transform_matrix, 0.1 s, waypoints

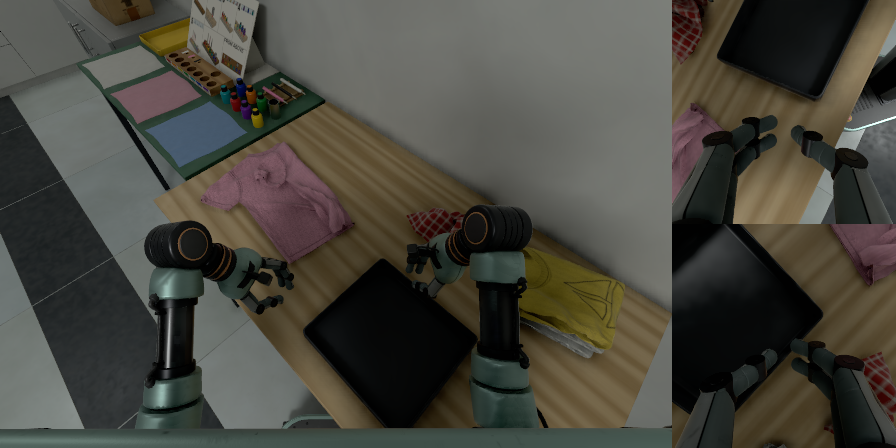R 424 -169 907, 15 27 -95, 99 1 15, 14, tips 0 -16 146, 12 15 147, -12 15 147. L 389 111 911, 7 -51 -86, -89 36 -28, 14, tips 0 16 146, 12 -15 146, -12 -15 147. Base. Head 0 54. Camera 125 0 1512, 58 0 -81, 0 -100 0
right matrix: -0.047 0.988 0.147 0.424 0.962 0.005 0.273 -0.169 0.269 0.154 -0.951 0.907; gripper: 0.014; thumb: 0.000 -0.016 0.146; index: 0.012 0.015 0.147; middle: -0.012 0.015 0.147
left matrix: -0.452 -0.889 0.070 0.389 -0.783 0.358 -0.509 0.111 0.428 -0.285 -0.858 0.911; gripper: 0.014; thumb: 0.000 0.016 0.146; index: 0.012 -0.015 0.146; middle: -0.012 -0.015 0.147
base: 0.000 0.000 0.000
head: -0.001 0.948

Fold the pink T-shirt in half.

right matrix: -0.198 0.970 0.143 0.444 0.950 0.154 0.273 -0.158 0.243 0.190 -0.951 0.914; gripper: 0.018; thumb: 0.000 -0.017 0.146; index: 0.012 0.017 0.147; middle: -0.012 0.016 0.147
left matrix: -0.483 -0.872 0.076 0.402 -0.778 0.387 -0.495 0.111 0.402 -0.298 -0.866 0.915; gripper: 0.018; thumb: 0.000 0.018 0.146; index: 0.012 -0.017 0.146; middle: -0.012 -0.016 0.147
base: 0.000 0.000 0.001
head: -0.001 0.935
